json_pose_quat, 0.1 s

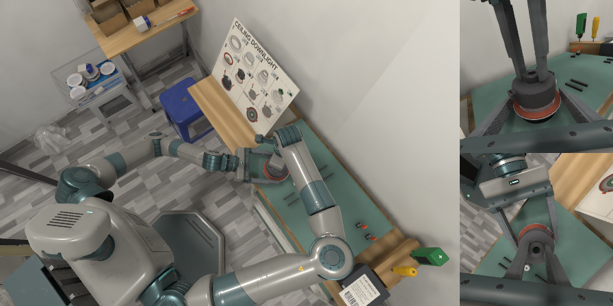R 625 -151 114, 0 0 -100, 95 30 0, 35. L 621 -147 54, 63 -70 -32, -74 -67 0, 104. Base. Camera 312 -281 1141, 20 27 -94, 69 -72 -6
{"right": {"position": [0.625, -0.151, 0.114], "rotation": [0.001, -0.591, -0.807, -0.001], "gripper": 0.035}, "left": {"position": [0.621, -0.147, 0.054], "rotation": [0.235, 0.743, -0.331, 0.532], "gripper": 0.104}, "base": [0.000, 0.000, 0.000]}

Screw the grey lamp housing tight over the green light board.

{"right": {"position": [0.625, -0.151, 0.107], "gripper": 0.029}, "left": {"position": [0.621, -0.147, 0.055], "rotation": [0.234, 0.743, -0.330, 0.532], "gripper": 0.101}}
